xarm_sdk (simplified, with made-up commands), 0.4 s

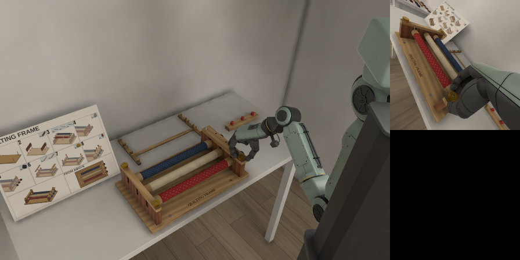R 401 251 947, 2 4 -100, 33 94 5, 32, tips 19 31 148, 31 81 149, 8 82 150, -13 49 79. Base. Camera -599 398 1871, 77 4 -63, 8 -100 4
arm.set_servo_cartesian([401.2, 250.9, 946.6, 177.4, 0.0, 160.6])
arm.set_gripper_position(234)
arm.move_thumb(19.3, 30.7, 148.5)
arm.move_index(31.4, 81.2, 149.4)
arm.move_middle(8.5, 81.8, 149.8)
arm.move_ring(-13.3, 48.7, 79.3)
base.move(0.0, 0.0, 0.0)

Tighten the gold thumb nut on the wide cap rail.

arm.set_servo_cartesian([400.7, 251.1, 945.5, 177.4, 0.0, 153.6])
arm.set_gripper_position(233)
arm.move_thumb(19.1, 30.7, 148.4)
arm.move_index(32.1, 82.0, 149.5)
arm.move_middle(8.3, 82.1, 149.5)
arm.move_ring(-13.3, 48.8, 79.1)
